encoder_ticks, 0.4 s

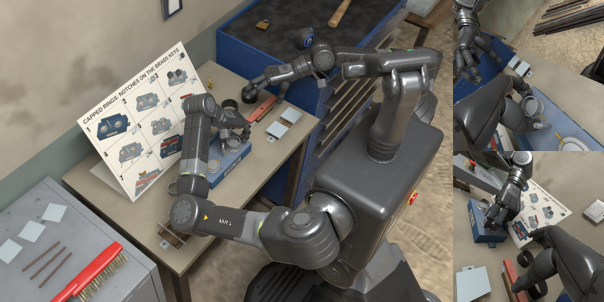R joints 29 72 -34 118 93 -33 -22, 444 -228 115, 27 31 -91, 61 68 41, 96, tips 15 -12 123, 24 105 124, 6 106 125, -10 40 66, -21 39 60. L joints 60 11 -55 82 82 -87 -50, 431 -54 66, 0 1 -100, 34 94 1, 55, tips 15 -12 124, 24 -82 126, 6 -81 125, -10 -40 66, -21 -39 59. Torso joints 306. Base. Camera -118 660 1157, 39 -48 -78, -77 -63 0
2376,2871,1660,3389,3101,1672,1801,96,15,-12,123,24,105,124,6,106,125,-10,40,66,-21,39,60,2729,2169,1420,2982,2982,1061,1477,55,15,-12,124,24,-82,126,6,-81,125,-10,-40,66,-21,-39,59,306,0,0,2048

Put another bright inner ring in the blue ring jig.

2376,2871,1660,3389,3101,1672,1801,96,15,-12,123,24,105,124,6,106,125,-10,41,66,-21,39,59,2747,2166,1433,3003,2982,1055,1522,57,15,-11,124,23,-83,126,6,-83,125,-10,-40,66,-21,-39,59,306,0,0,2048
